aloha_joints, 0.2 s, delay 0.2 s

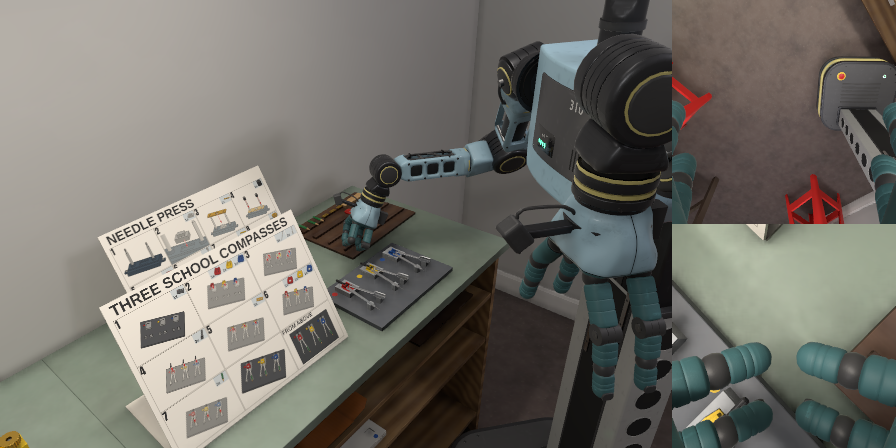R joints -18 30 8 108 36 -64 98, 428 -359 54, 45 10 -89, -9 -98 -15, 12, tips 19 -14 109, 19 14 109, -19 14 109, -19 -14 109. L joints 20 120 -6 105 -59 97 -80, 352 448 468, 0 0 -100, 0 -100 0, 112, tips 19 66 131, 19 -66 131, -19 -66 131, -19 66 131. Torso joints 793. Base. Camera 622 794 814, -12 -85 -51, -98 17 -5
[0.346, 2.091, -0.105, 1.828, -1.022, 1.696, -1.399, 1.00, 0.019, 0.066, 0.131, 0.019, -0.066, 0.131, -0.019, -0.066, 0.131, -0.019, 0.066, 0.131, -0.320, 0.522, 0.142, 1.878, 0.629, -1.115, 1.711, 0.10, 0.019, -0.014, 0.109, 0.019, 0.014, 0.109, -0.019, 0.014, 0.109, -0.019, -0.014, 0.109, 0.793, 0.000, 0.000, 0.000]

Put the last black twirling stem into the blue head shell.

[0.345, 2.092, -0.105, 1.828, -1.022, 1.696, -1.399, 1.00, 0.019, 0.066, 0.131, 0.019, -0.066, 0.131, -0.019, -0.066, 0.131, -0.019, 0.066, 0.131, -0.270, 0.715, 0.127, 1.726, 0.979, -1.128, 1.262, 0.10, 0.019, -0.014, 0.109, 0.019, 0.014, 0.109, -0.019, 0.014, 0.109, -0.019, -0.014, 0.109, 0.793, 0.000, 0.000, 0.000]
